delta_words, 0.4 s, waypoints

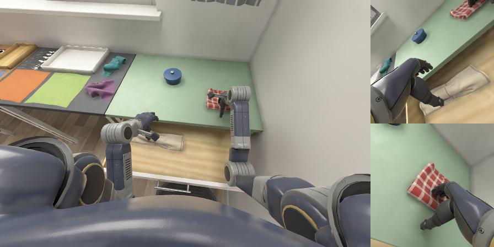R 204 574 429, -1 100 -8, 12 8 99, 90, tips 15 -6 125, 21 99 125, 4 100 125, -13 100 122, -28 99 105. L -162 543 283, 2 100 7, -23 7 -97, 89, tips 15 5 124, 21 -99 125, 4 -99 125, -12 -100 121, -27 -97 106. Base. Head 7 60. Camera 1396, 0 87 50, 100 0 0

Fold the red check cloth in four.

R left 10 down 11 near 87 tipaway 11 tipright 1 close 1t500500500i500500500m501499500r500500500l500500500 L right 0 close 1t500500500i500500500m500500500r500500500l499498499 B500500500
